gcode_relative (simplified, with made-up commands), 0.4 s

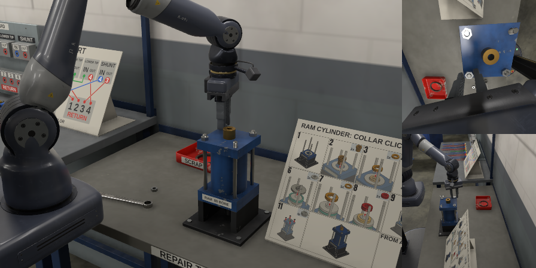R 448 -241 248, 0 0 -100, -97 -24 0, 25. Base. Camera -528 -850 665, 77 53 -36, 57 -82 -2

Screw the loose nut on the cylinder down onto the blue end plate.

G91 G1 X-0.6 Y0.0 Z0.7 A0.0 B0.0 C-0.3 S12.7
